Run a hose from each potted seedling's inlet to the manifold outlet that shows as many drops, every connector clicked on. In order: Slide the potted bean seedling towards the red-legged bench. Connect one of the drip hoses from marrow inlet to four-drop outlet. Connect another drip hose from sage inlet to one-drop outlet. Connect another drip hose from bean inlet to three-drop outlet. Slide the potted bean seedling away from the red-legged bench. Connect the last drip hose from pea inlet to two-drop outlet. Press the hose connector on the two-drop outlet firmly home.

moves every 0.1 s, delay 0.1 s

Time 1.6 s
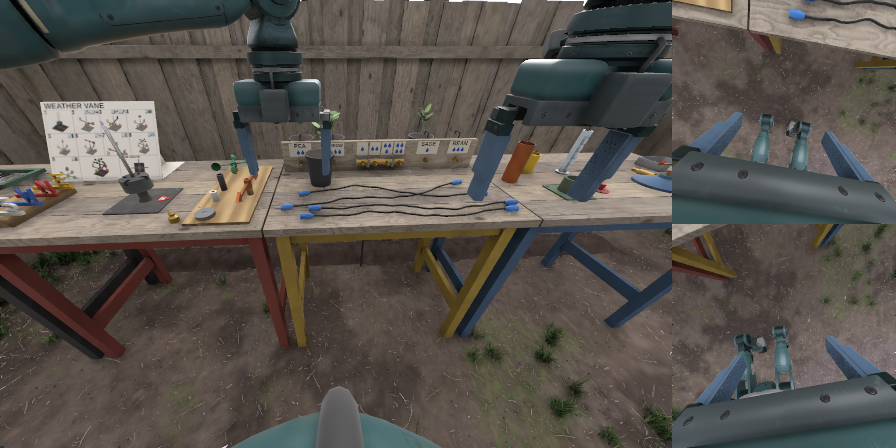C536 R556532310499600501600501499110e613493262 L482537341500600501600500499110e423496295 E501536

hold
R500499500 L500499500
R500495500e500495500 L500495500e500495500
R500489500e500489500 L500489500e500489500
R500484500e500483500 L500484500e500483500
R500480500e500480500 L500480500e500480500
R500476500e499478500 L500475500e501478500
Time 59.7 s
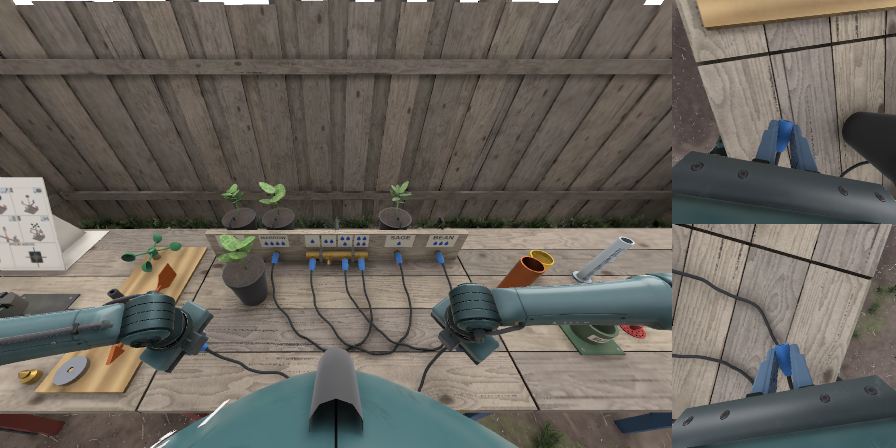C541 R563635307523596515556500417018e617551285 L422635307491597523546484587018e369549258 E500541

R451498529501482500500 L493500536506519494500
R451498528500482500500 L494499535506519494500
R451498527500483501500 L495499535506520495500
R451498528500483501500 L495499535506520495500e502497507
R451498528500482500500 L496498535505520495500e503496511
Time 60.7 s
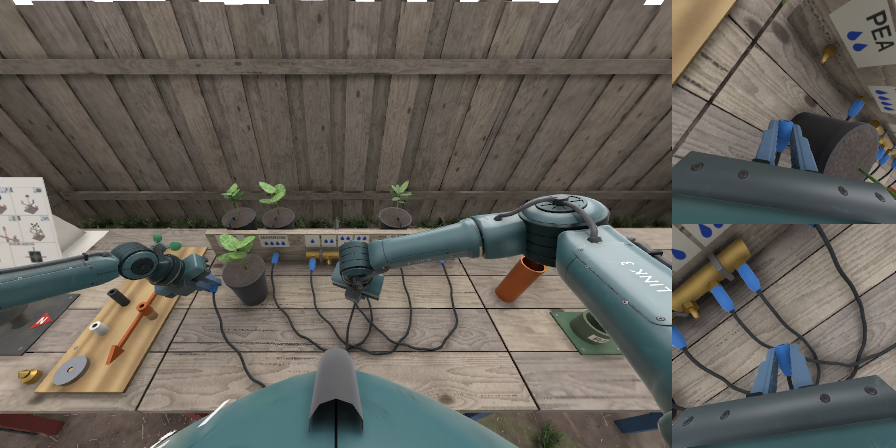C541 R510634336509596527595500469018e574553310 L418633345532589533585458531018e373549266 E500541

R452501527500483500500 L506504531505519497500
R457504528501483501500 L509509527505517497500
R471512526501485501500 L509513520504514497500
R485520523500488500500 L507514514503512498500
R496518517500492500500 L504510510
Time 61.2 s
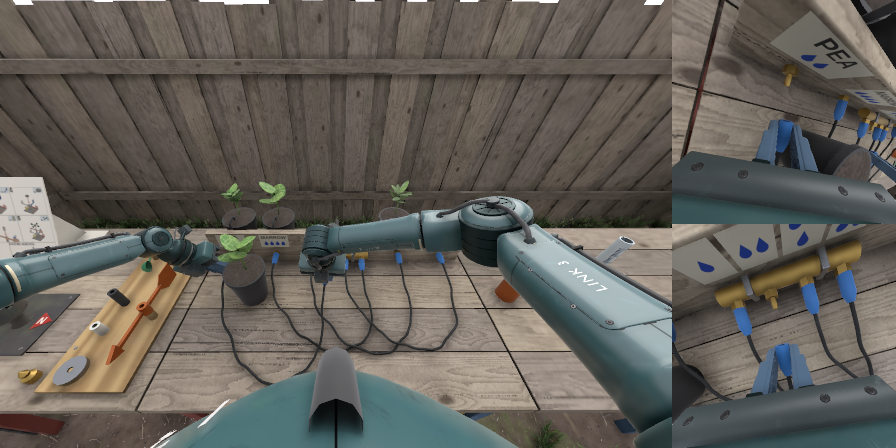C541 R491639350501596529600500496018e556557311 L421638358546584528588452502018e380557277 E500541

R500510512 L501505507501502500500
R501505507 L500501504
R500502503 L500501501
R500501501500499500500
hold
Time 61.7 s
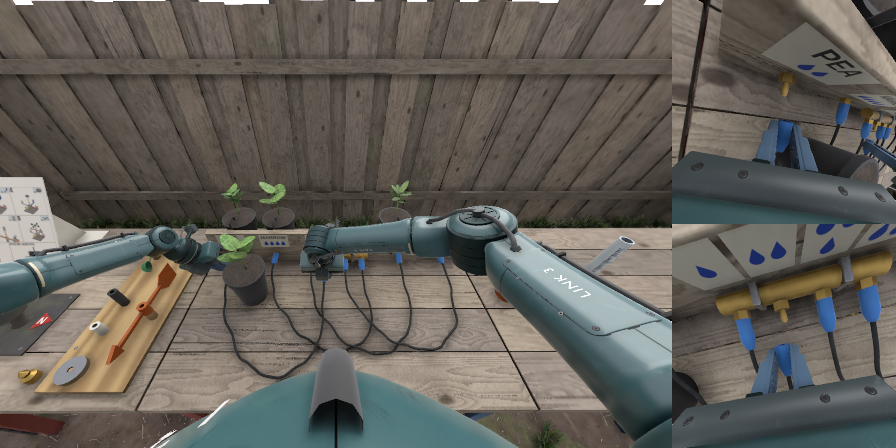C541 R491642354500596529600500500018e555559311 L422639360546584528588452500018e382559279 E500541

L500500500
hold
hold
R505500505 L497501506500501500500
R509500510 L493502512
R508500512499500500500 L494502514
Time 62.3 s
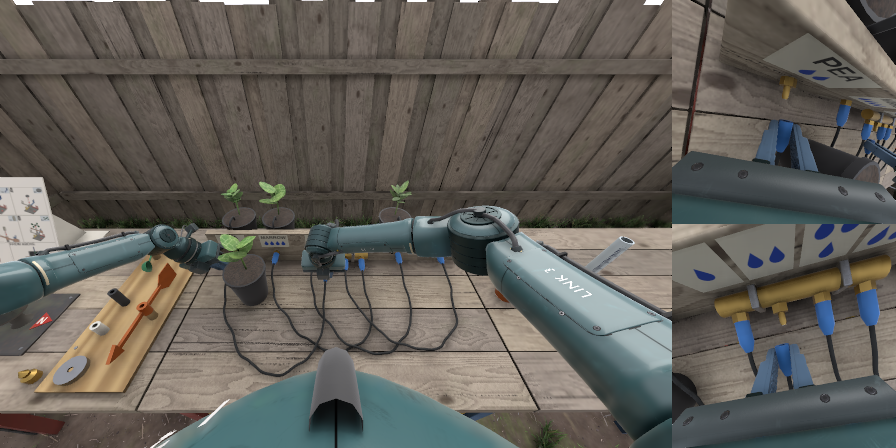C541 R493642356500596529600500500018e556559311 L420640363546584528588452499018e384560281 E500541

R504500511499499500500 L496501512
R500500509 L498500510
R499500509 L499500509
R500500509 L500500510
R500500508 L500500509
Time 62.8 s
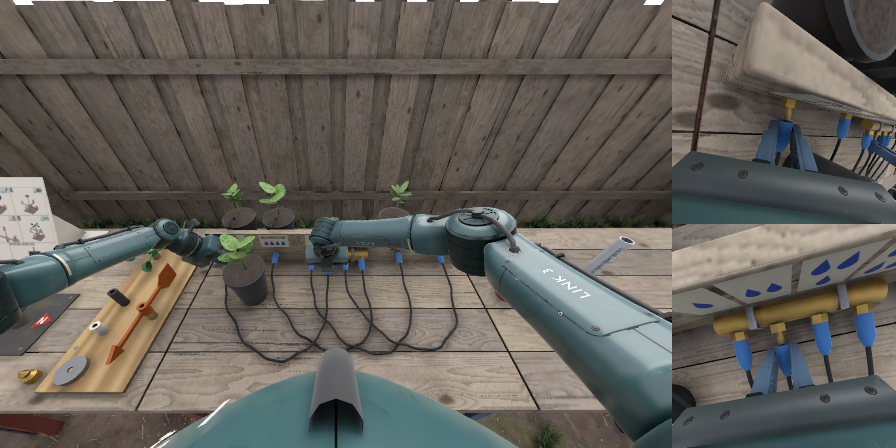C541 R494642361500596528600500501018e554559310 L419640368546584528588452499018e388562285 E500541

R500500505 L500500505
L500500503500500500500
hold
hold
R500500507 L500500506
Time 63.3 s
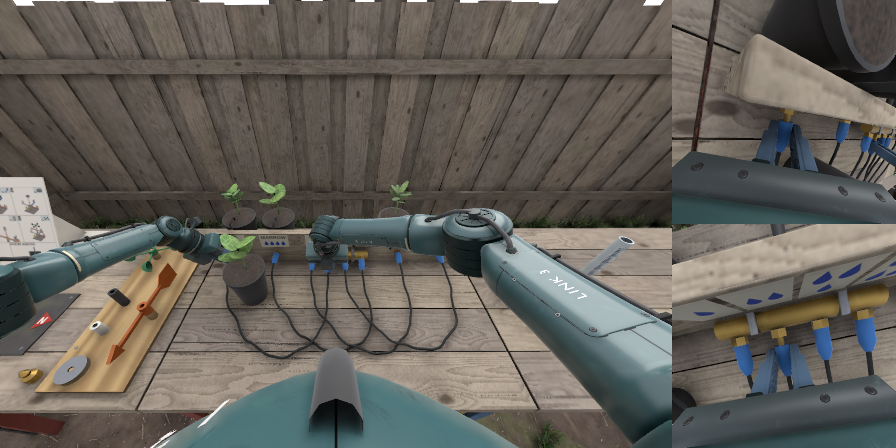C541 R494642362500596528600500501018e553559311 L419640370546584527588452499018e389563286 E500541

R500500512502500500500 L500500511501499500500
R500500515 L500500514502499500500e508499508
R500500517503500501500 L500500516
R500500520504500501500 L500500518503498500500
R500500522 L500500520
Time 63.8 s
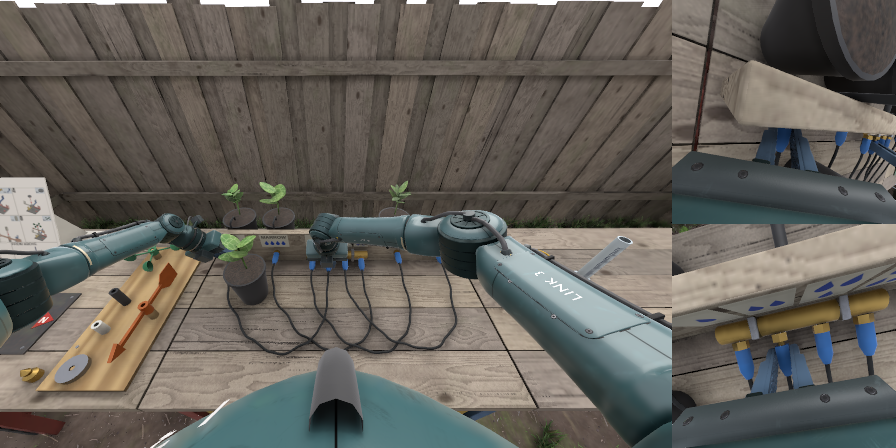C541 R494642365500596528600500501018e551560311 L419640374546584527588452499018e393563291 E500541

R500500522
R500500520
R500500514504500501500 L500500512
R500500508503500501500 L500500506502499500500
R500500503 L500500501
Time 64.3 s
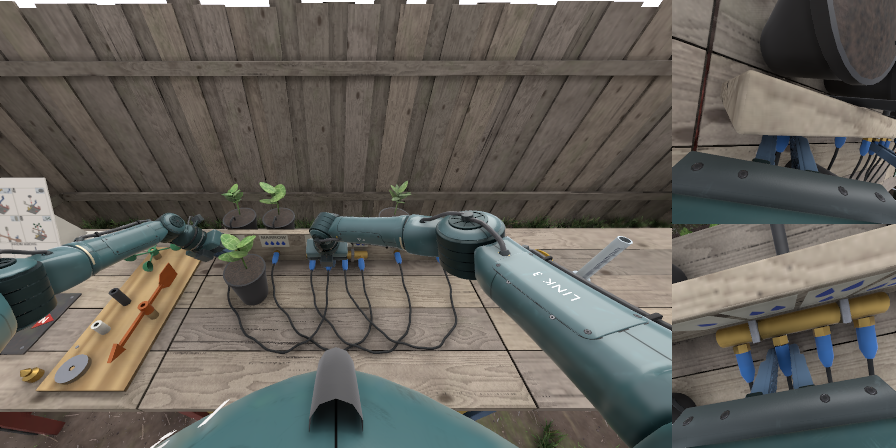C541 R494642365500596528600500501018e551560311 L419640373546584527588452499018e392563290 E500541

R500500499501500500500 L500500498500500500500
R500500499 L501500497
R500500499500500500500
hold
hold
hold
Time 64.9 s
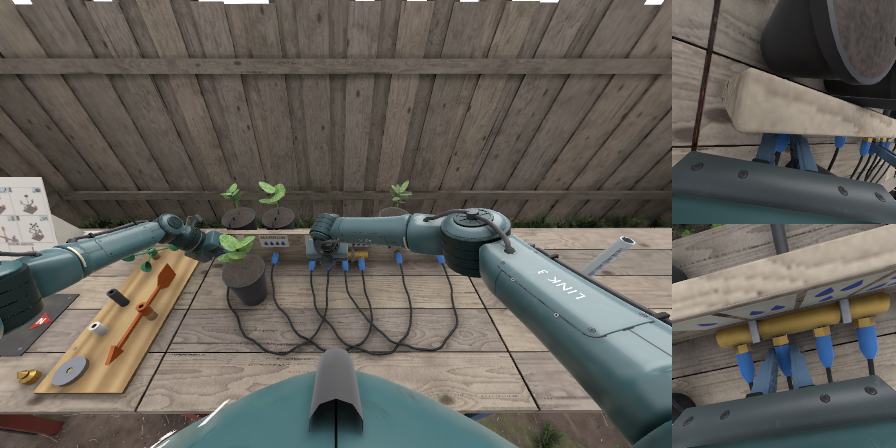C541 R494642364500596529600500501018e553559310 L419640372546584528588452500018e391562288 E500541

L500499499500500500500
hold
L500499499
hold
L500499500
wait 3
R500500498500500500515 L500499499500500500515
hold
L500500500
hold
